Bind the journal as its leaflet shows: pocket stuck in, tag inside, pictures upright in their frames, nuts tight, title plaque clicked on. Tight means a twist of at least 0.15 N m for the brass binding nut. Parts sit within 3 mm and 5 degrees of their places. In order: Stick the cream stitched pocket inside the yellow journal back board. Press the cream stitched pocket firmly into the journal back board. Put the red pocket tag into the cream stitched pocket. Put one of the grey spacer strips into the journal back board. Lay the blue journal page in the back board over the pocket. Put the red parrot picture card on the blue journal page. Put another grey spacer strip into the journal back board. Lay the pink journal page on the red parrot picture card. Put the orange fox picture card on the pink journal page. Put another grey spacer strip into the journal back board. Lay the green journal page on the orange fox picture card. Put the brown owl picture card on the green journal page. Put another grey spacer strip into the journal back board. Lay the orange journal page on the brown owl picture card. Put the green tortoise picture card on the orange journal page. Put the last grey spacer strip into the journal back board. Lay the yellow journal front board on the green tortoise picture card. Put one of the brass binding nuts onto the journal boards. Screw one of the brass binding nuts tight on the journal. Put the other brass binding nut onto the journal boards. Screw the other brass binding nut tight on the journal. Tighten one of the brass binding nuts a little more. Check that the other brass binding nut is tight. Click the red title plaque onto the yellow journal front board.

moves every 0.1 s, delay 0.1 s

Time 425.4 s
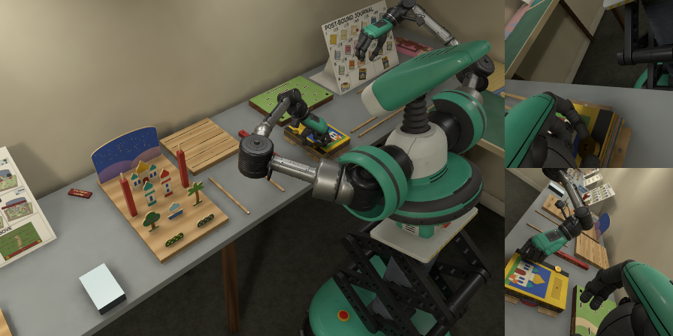C543 R603683593477597488414474457036t515522625i523573625m506572625r490540566l479539559e691683570 L554740534499600501401499516010t518470607i518436608m507455563r490458557l478458551e500687462

L500500500499551500500
L500500500499539500500
L500500500499522500500
hold
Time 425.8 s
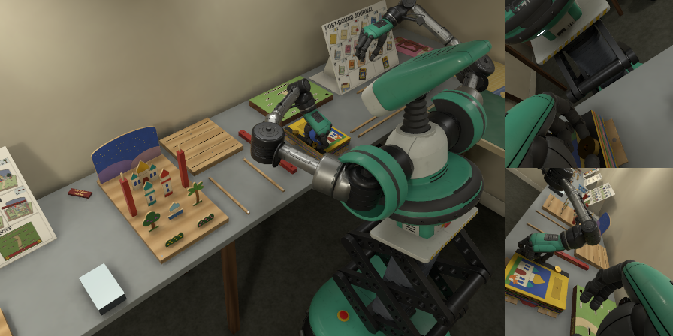C543 R603683593477597488414474457036t515522625i523573625m506572625r490540566l479539559e691683570 L554740534500600501431500572010t518470607i518436608m507455562r490458556l478458551e509688478

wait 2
Lt500497499i501505498
L500499501t501500500i500501500
L500499501500493500500t500501500i500499500e498497497
L500500501500483500500t500502500i500498500
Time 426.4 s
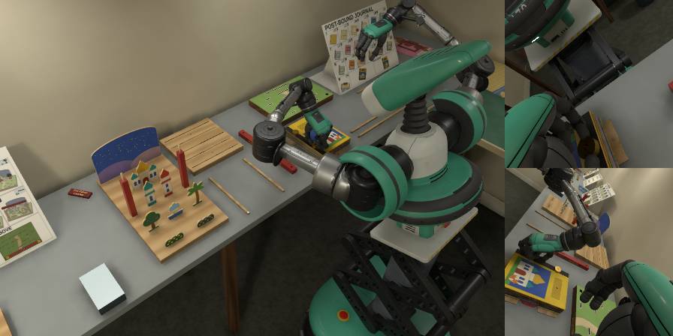C543 R603683593477597488414474457036t515522625i523573625m506572625r490540566l479539559e691683569 L554740534500600500433500574010t518471607i518436608m507455562r490458556l478458551e510688479

L499500500500465500500t499503500i500498500
L499500500500450500500t499503500i499498500e477499462
L498499500500441500500t499505500i499494499m500501504r500500503l501502502
L499499500500439499500m500502507r500501504l501503503e478492449
